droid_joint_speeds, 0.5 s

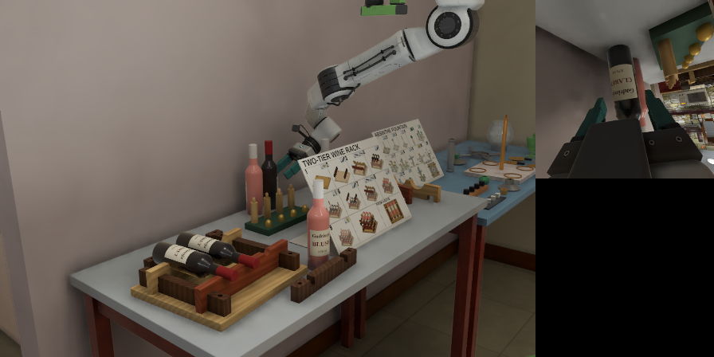R joints -12 66 106 54 -29 -96 53, 908 2 122, 30 78 -54, -93 36 0, 70. Torso joints 601. Base. Camera -284 1385 619, 65 -71 -27, -74 -67 -3

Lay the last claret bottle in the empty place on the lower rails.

[-0.04, -0.06, 0.01, -0.16, 0.07, 0.20, 0.07, 0.26, 0.000, 0.000, 0.000, 0.000]
